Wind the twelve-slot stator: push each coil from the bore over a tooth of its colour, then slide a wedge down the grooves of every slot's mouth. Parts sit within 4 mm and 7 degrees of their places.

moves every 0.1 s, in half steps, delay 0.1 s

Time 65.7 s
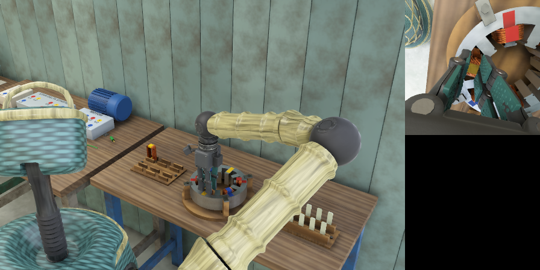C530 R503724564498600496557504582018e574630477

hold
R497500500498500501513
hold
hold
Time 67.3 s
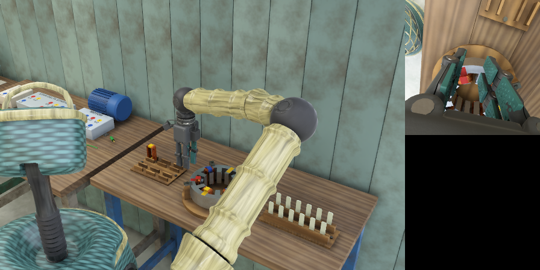C530 R483714591499600496557504582031e554627497

R435502587e422518566
R435500587504500499500e420520563
R435500587e419524561
R437500585e415528559
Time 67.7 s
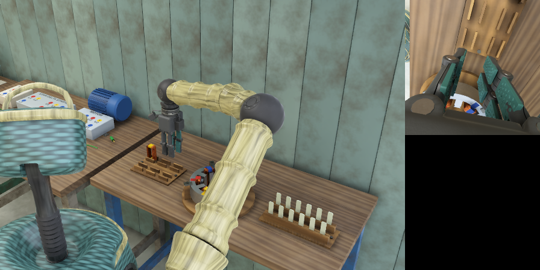C530 R469714610499600497557502582031e537631512

R439502586e412534556
R438504584504500499500e408538554
R440506580e407540550
R447514570e417542543
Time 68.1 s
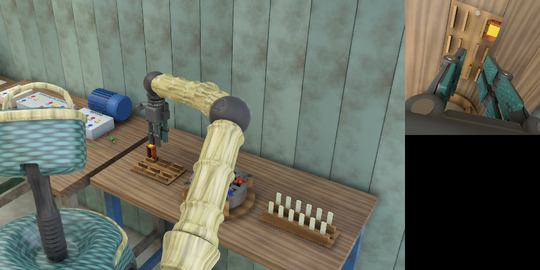C530 R454715631500600498557502582031e512641528

R461522554503500498500e434540532
R476524535
R490522517
R499514506
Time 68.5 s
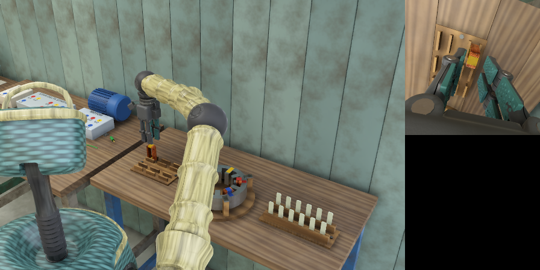C530 R448719639501600499557501582031e502647533

R503508500
R502502499
hold
hold
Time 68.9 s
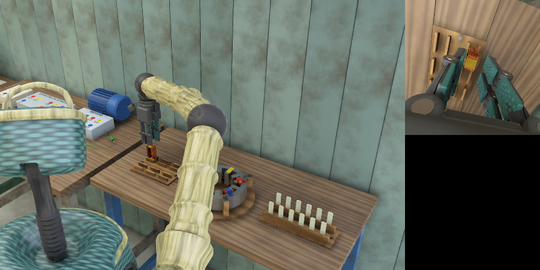C530 R448720640501600500557500582031e501648533

R499508498
R498516497
R498520497
R500522497
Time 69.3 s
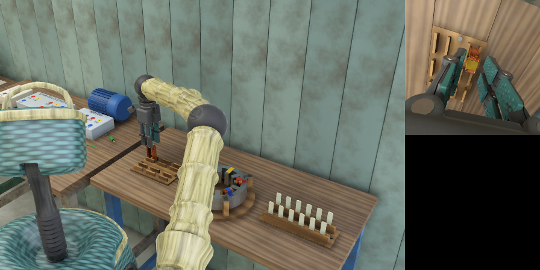C530 R448723639501600500557500582031e502649534

R499518498
R500510500
hold
hold
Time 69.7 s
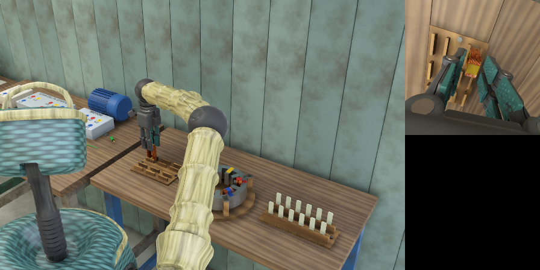C530 R448726639501600500557500582031e502650534

hold
R500500500500500500469
hold
hold
hold
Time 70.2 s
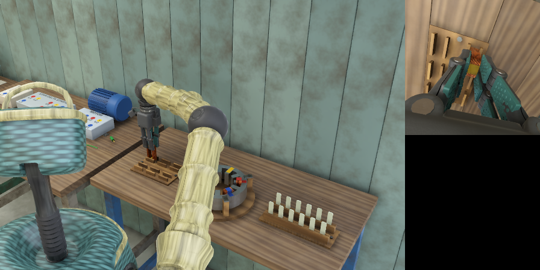C530 R448726639501600500557500582018e502650534

R499492498
R499478498
R503454498
R507428492e509472488
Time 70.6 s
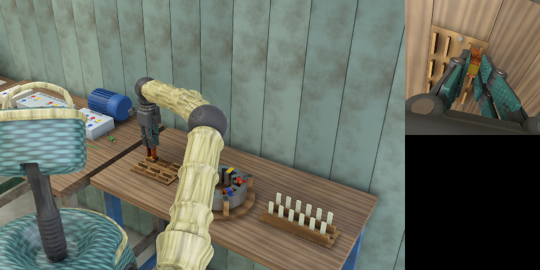C530 R448723639501600500557500582018e502649534

R524420479
R548428461
R568444447
R577462437e590454450
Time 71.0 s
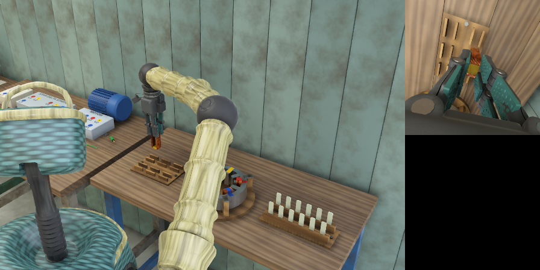C530 R455707633501600500557499582018e509639528

R582480433e598466447
R585490433e595472443
R585494433e589476443
R584496432e585480441
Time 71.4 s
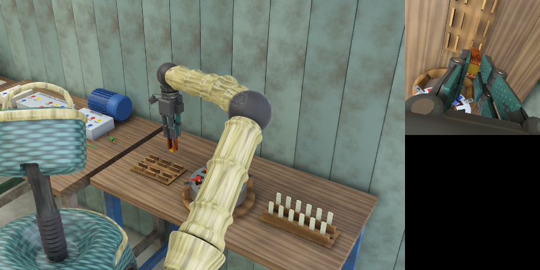C530 R475703616500600500557499582018e534629513

R584498432e583484437
R584500432e582490436
R585500431e579492435
R585502431e577494432
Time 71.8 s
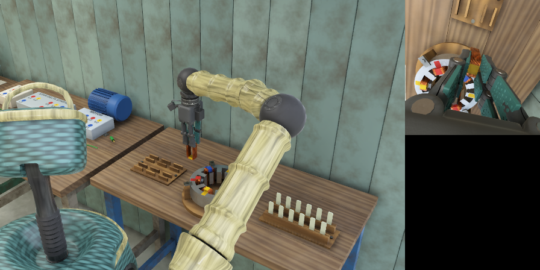C530 R491703603500600500557500582018e548627502

R582500433e571498431
R581500434e567502432
R572506443e557506439
R556520455e545512456
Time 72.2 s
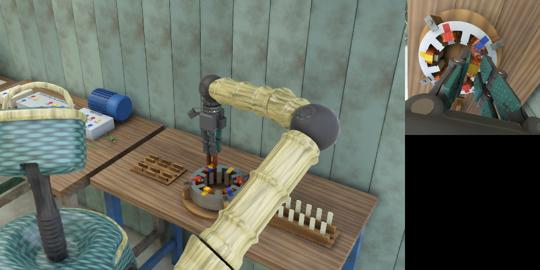C530 R509703588500600500557500582018e564626486

R536544471e530520477
R516572488499500498500e518528501
R507580502e509530516
R507570510e504528519
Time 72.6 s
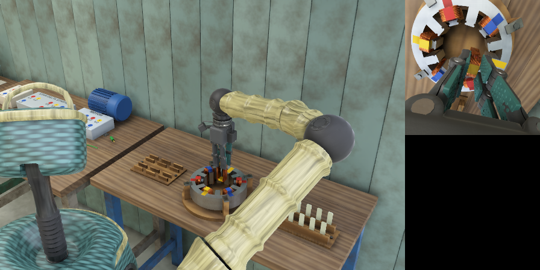C530 R516715583501600499557500582018e572630480

R508546511
R510522513
R506508511
hold
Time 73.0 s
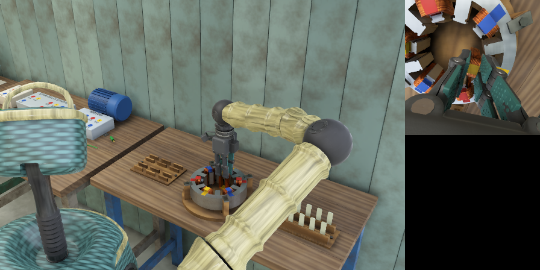C530 R518724586501600499557500582018e572635484

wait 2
R500498500
hold
R501500504
R503500508
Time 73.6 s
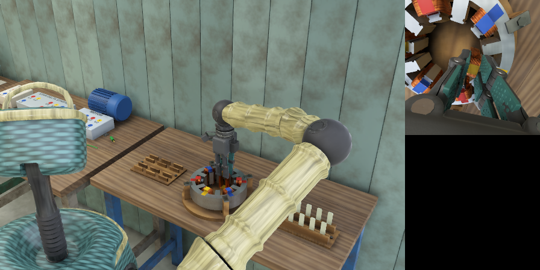C530 R518724586501600500557500582018e572635484

R503500508
R503498508
R506498508
R507500512
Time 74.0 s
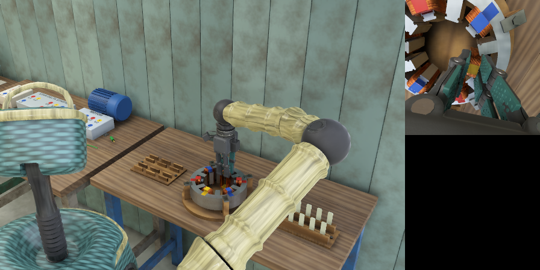C530 R519724588501600500557500582018e572635485

R508500514502500499500
R509498516
R510498513503500498500
R507498510505500496500
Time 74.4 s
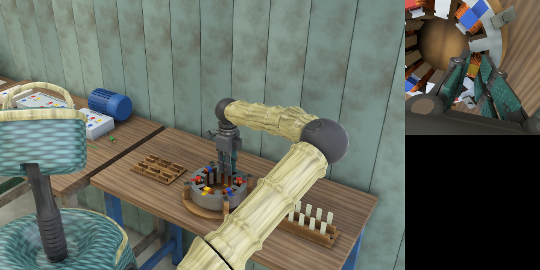C530 R521724591501600500557499582018e571636486

R503498508505500496500
R501498504503500498500
hold
R501498502502500499500
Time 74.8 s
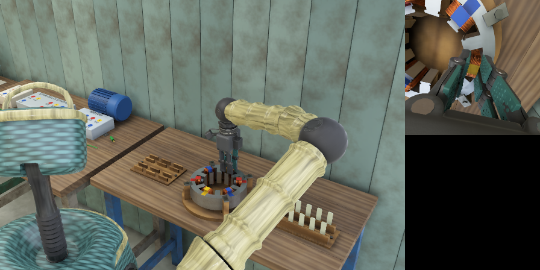C530 R522724593503600503557496582018e570635487

hold
hold
R500500500502500499513
hold
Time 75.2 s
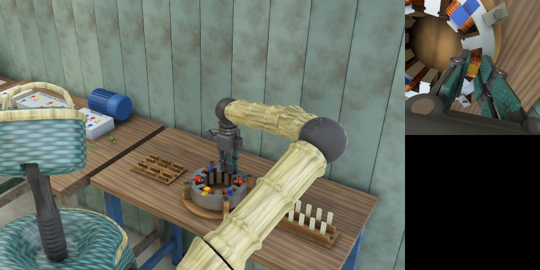C530 R523724593503600503557496582018e570635487

hold
hold
R500498500
R500488500
R500472497e504496492
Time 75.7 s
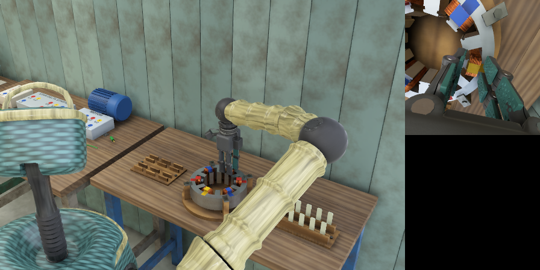C530 R523724593504600503557495582031e570635486

R506452488e510490480
R515440474
R530450450498500501500
R545470426497500502500
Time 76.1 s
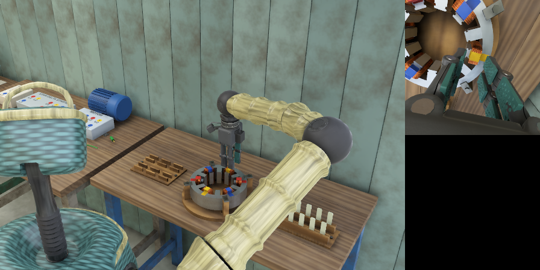C530 R525715590504600504557495582031e572632482

R555486416497500502500e556508418
R555496413e558518414
R554500412497500502500e555522413
R554500412e549524413
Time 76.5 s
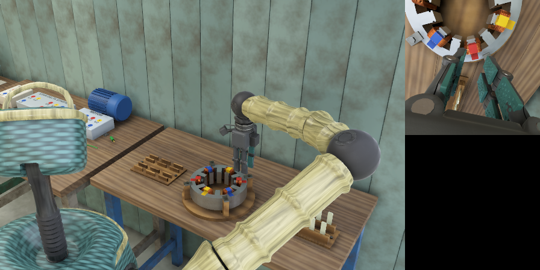C530 R535711572502600503557497582031e584633464

R552502416496502501500e545526416
R548504424e539530426
R539508438496500501500
R530514453
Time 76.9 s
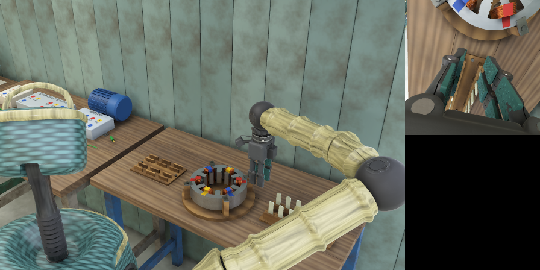C530 R547711554501600501558498582031e594639445

R515516474
R504516489
hold
R500502500
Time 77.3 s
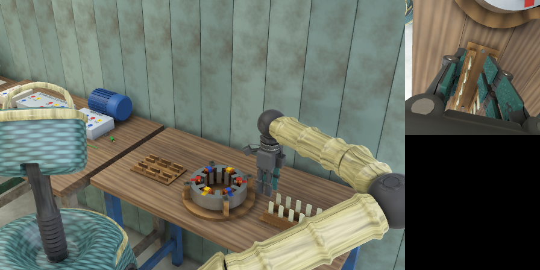C530 R551714547500600500557500582031e597643438

R500500500
hold
R500502500500500500485
R502512499
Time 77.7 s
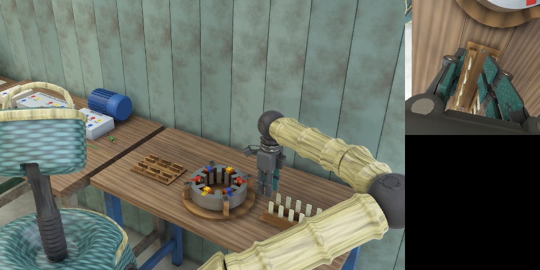C530 R551715547500600500558500582031e597643438

R502524496
R502536496
R502542499e505518504
R500532500e505516504
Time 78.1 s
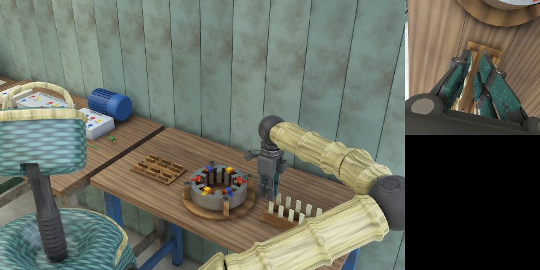C530 R552721547500600500558500582016e598646438

R498518501
R497506500
R497502500
hold
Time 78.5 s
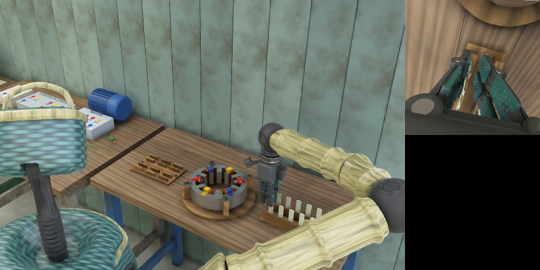C530 R552725547500600500557500582016e599647439

hold
R499498498500500500484
hold
hold
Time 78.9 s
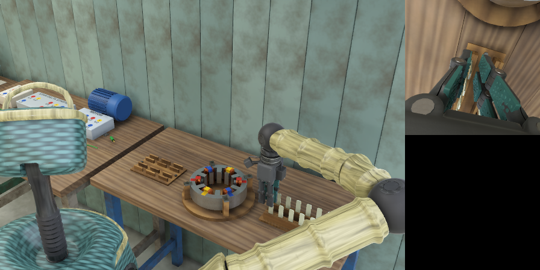C530 R552725547500600500557500582001e599647439

R498500501
hold
hold
R500494500
R500482500
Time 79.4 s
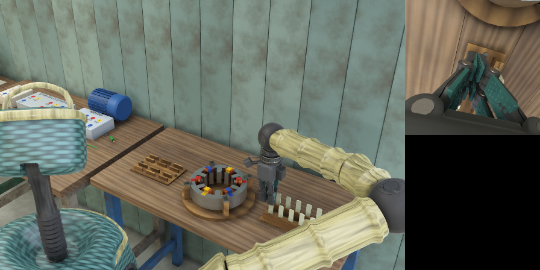C530 R552725547500600500557500582001e599647439

R497470500
R497460500
R497456500500494500500
R496456501500486500500
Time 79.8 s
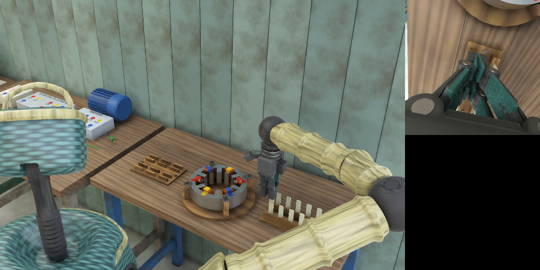C530 R552718547500600500557500582001e598645438

R490458503500476500500e495492504
R482460506499468498500e494492509
R476466511499464498500
R471470514500464500500
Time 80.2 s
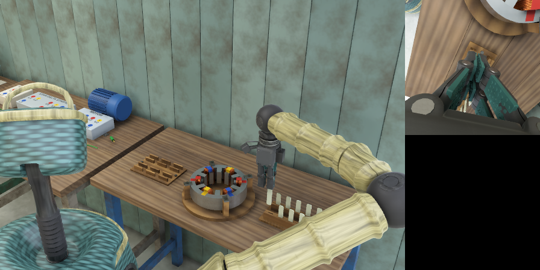C530 R549709548501600500539500592001e597642438

R468474517500464500500
R465480516500464500500
R463486518500464500500
R464488519500464500500e489494528
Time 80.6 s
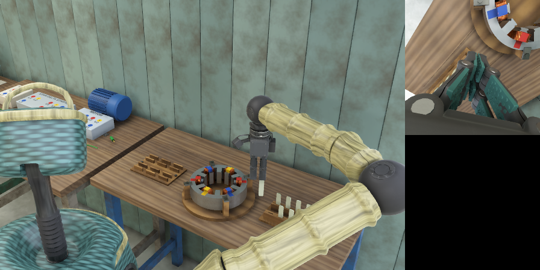C530 R542704551501600500512500599001e594638443

R464488519500462500500
R464492519501462502500
R464494519501464502500
R463494520500464500500
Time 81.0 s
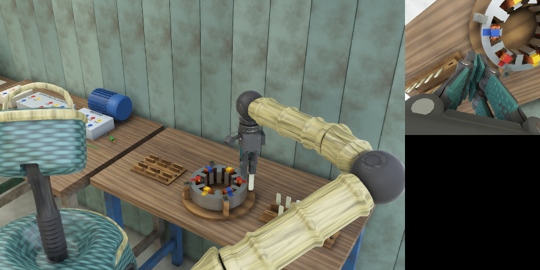C530 R533702556501600500480500598001e590636451

R463496520500464500500
R464498519500464500500e487500532
R466500518500464500500e490504533
R464500519500462500500
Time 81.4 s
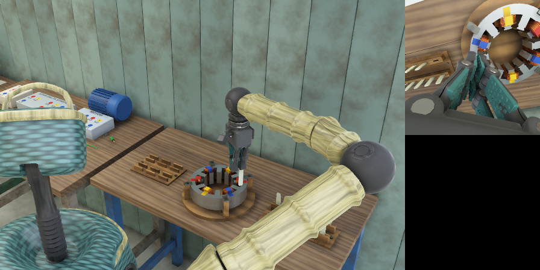C530 R526701560501600500457501590001e588635457

R466506521500466500500
R472516516500474500500
R481522512501482502500
R492520506501492502500
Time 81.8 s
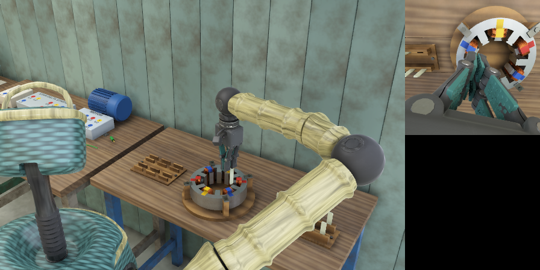C530 R520704564501600500437501577001e584635464

R498512501
R499506498
hold
hold
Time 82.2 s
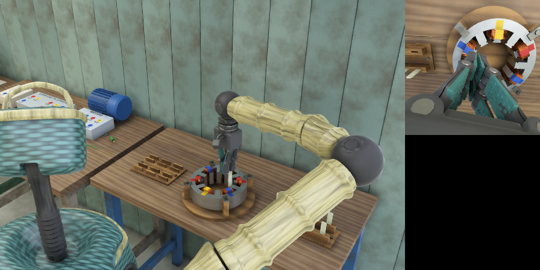C530 R519706565501600500435500576001e584636465

hold
R502504499
R502510499
R500514500
R497518502
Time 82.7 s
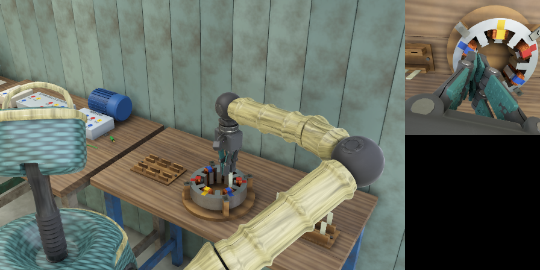C530 R520708565501600500435500576001e585636465

R497522502
R499528498e505516506
R500534497e506518505
R500538500500500500500e505516506
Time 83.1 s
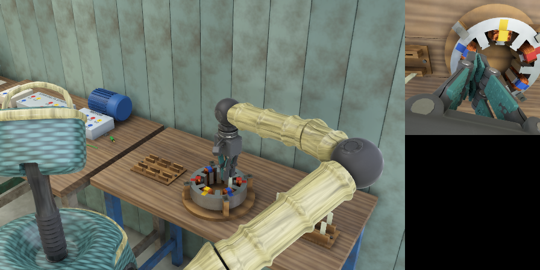C530 R520713565501600500435500576001e585638466

R498536501
R497532500
R499522498
R500516500
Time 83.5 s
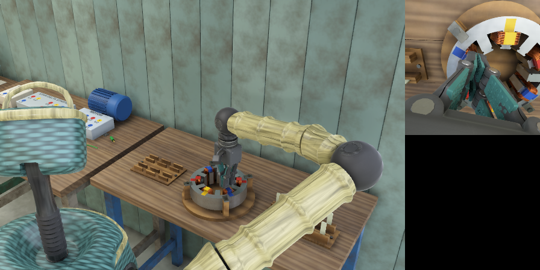C530 R520721565501600500435501576001e586641468

R500508500
hold
hold
R500500500500500500510
hold
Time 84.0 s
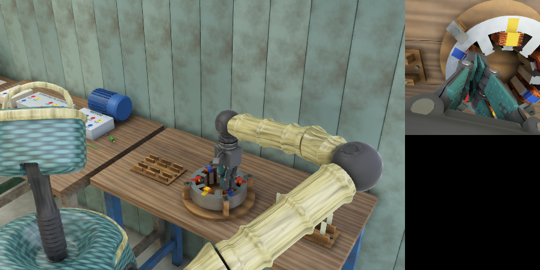C530 R520723565500600500435500576001e586641468

hold
hold
R499498498
R499488498500502500500
